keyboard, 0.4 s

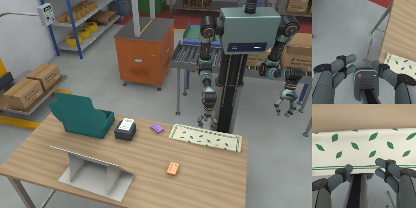R 291 1190 1257, -1 100 0, -95 0 31, 44, tips 0 -31 146, 12 30 146, -12 30 147. L 705 1009 1153, -15 91 -38, -99 -14 6, 31, tips 0 25 145, 12 -23 147, -12 -23 147. Base. Camera 1297, -2 62 78, 100 4 0

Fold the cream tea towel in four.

R> a4 f2 L> a5 s1 B 0 -4 -0.1
